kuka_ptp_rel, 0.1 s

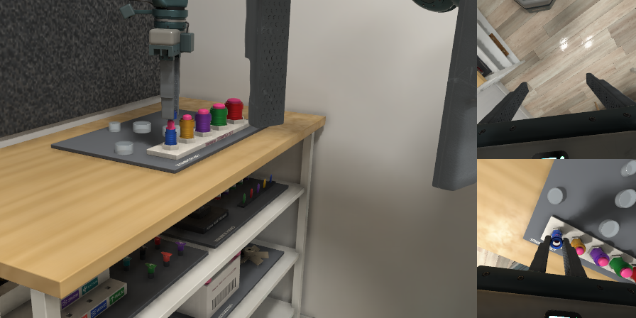R joints 137 25 134 111 37 27 -36, 393 -617 99, 1 0 -100, -73 -69 -1, 26. L joints 102 20 -89 69 -81 98 -129, 716 115 266, 0 0 -100, 0 100 0, 128. Torso joints 649. Base. Camera 951 310 341, -60 -74 -30, -79 62 3

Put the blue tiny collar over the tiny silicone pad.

R: PTP_REL {A1 -0.08, A2 0.11, A3 0.09, A4 -0.03, A5 0.03, A6 -0.12, A7 -0.04}
R: GRIP(0.3)
